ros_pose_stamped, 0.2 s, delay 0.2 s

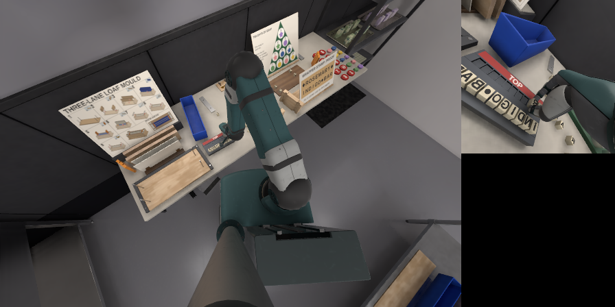R 471 183 37, 6 -4 -100, 89 45 4, 3, tips 15 34 123, 16 60 125, 7 45 62. Base. Head -3 68. Camera -6 169 893, 38 -2 -93, -5 -100 0
pose: {position: {x: 0.4714, y: 0.1834, z: 0.0369}, orientation: {x: 0.522, y: 0.852, z: 0.000, w: 0.037}}
gripper: {position: 0.0034}
thumb: {thumb_x: 0.0152, thumb_y: 0.0341, thumb_z: 0.1235}
index: {index_x: 0.0163, index_y: 0.0601, index_z: 0.1250}
middle: {middle_x: 0.0065, middle_y: 0.0450, middle_z: 0.0622}
base: {forward: 0.0000, left: 0.0000, turn_left: 0.000}
head: {pan: -0.046, tilt: 1.187}

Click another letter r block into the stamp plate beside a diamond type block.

pose: {position: {x: 0.4704, y: 0.1836, z: 0.0388}, orientation: {x: 0.522, y: 0.852, z: -0.003, w: 0.035}}
gripper: {position: 0.0000}
thumb: {thumb_x: 0.0182, thumb_y: 0.0560, thumb_z: 0.1146}
index: {index_x: 0.0197, index_y: 0.0377, index_z: 0.1150}
middle: {middle_x: 0.0065, middle_y: 0.0445, middle_z: 0.0628}
